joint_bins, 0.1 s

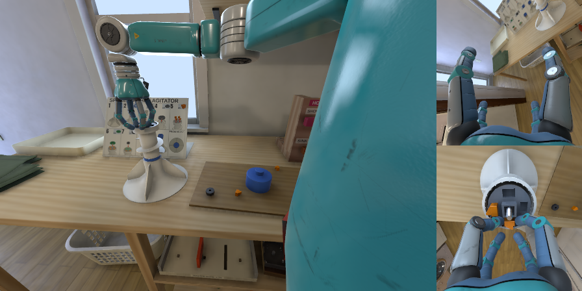R joints 71 50 -62 72 -94 92 46, 554 -295 235, -3 3 -100, -98 19 3, 28, tips 0 -21 123, 22 0 123, 0 20 121, -19 0 121. L joints 0 100 22 143 -94 38 -69, 382 254 457, 70 -53 -48, -66 -74 -15, 126, tips 0 73 123, 73 0 123, 0 -73 123, -73 0 123. Torso joints 543. Base. Head -57 26. Camera 126 -77 369, 50 -75 -43, -83 -55 0

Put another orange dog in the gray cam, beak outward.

128 128 128 128 128 128 128 63 128 128 128 128 128 128 128 128 128 128 128 128 128 128 128 128 128 128 128 255 128 128 128 128 128 128 128 128 128 128 128 128 128 128 128 128 128 128
